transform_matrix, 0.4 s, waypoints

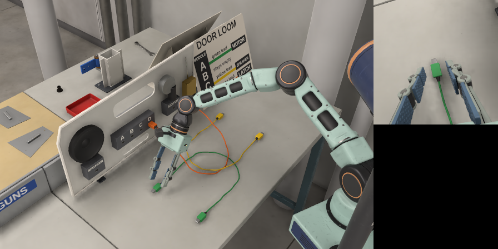R 486 429 47, -23 52 -82, 91 41 0, 44. Base. Camera -403 759 1113, 68 -33 -65, -44 -90 0
matrix: -0.335 0.913 -0.232 0.486 0.747 0.407 0.525 0.429 0.574 0.003 -0.819 0.047; gripper: 0.044
base: 0.000 0.000 0.000

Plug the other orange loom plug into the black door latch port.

matrix: -0.324 0.917 -0.233 0.485 0.748 0.400 0.530 0.428 0.579 -0.003 -0.815 0.022; gripper: 0.037
